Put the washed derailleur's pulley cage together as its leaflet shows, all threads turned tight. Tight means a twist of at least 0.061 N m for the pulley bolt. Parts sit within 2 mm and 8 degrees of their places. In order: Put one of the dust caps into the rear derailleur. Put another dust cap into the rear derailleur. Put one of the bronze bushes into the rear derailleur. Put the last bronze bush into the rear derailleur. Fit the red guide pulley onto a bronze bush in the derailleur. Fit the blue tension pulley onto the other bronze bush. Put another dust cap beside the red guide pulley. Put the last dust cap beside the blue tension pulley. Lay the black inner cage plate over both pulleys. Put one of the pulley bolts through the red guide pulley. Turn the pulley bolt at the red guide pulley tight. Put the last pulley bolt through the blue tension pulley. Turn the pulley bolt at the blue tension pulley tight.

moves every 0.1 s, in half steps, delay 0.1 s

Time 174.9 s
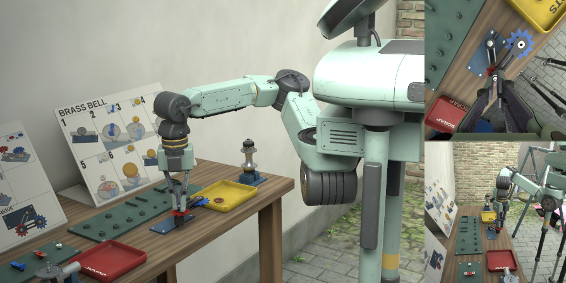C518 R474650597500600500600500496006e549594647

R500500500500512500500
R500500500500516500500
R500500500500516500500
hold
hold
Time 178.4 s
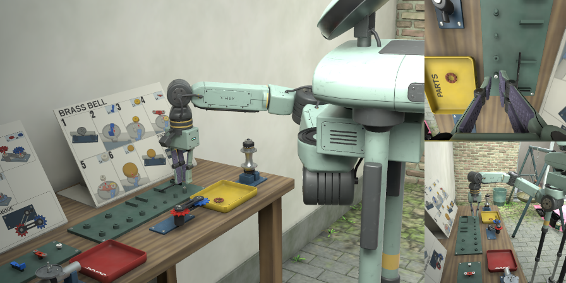C518 R475656656500600499421501561015e564607651

R500502500
hold
hold
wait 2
R501506498
R501510498
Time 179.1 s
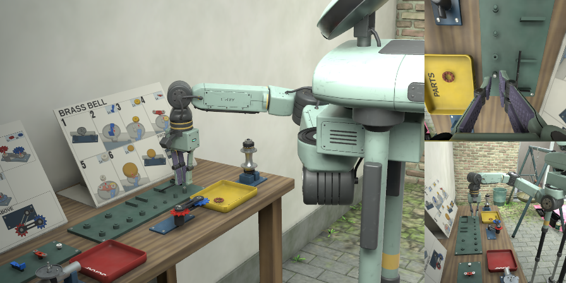C518 R475657656500600500421500561015e564607651

R500512500
R500512500
R500510500
R500506500
R500504500
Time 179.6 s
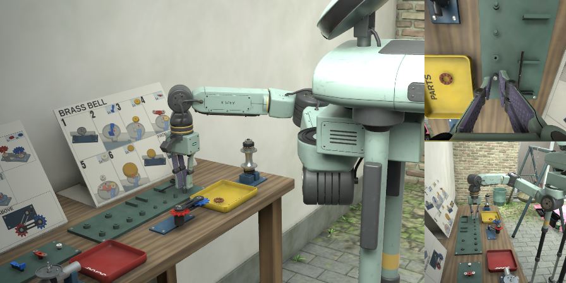C518 R475659656500600500421500561015e565609651

R500502500500500500485
hold
hold
hold
hold
